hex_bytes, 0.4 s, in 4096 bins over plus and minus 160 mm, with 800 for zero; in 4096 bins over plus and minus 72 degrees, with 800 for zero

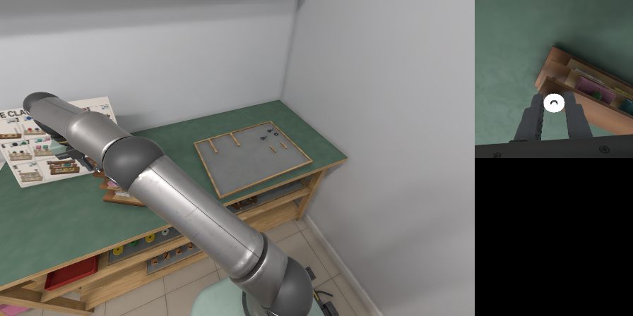R -487 471 423, 0 100 1, 92 -1 40, 23. Base. Camera 1393, 0 72 70, 100 0 0

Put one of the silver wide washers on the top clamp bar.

7FB801849800800800D86800800800
